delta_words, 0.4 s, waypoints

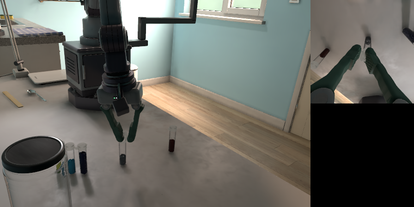R -54 286 503, 10 99 9, -99 9 12, 7. Camera 371, 2 38 92, 100 -4 0

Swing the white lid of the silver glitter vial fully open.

R right 2 down 4 away 1 tipaway 0 close 2
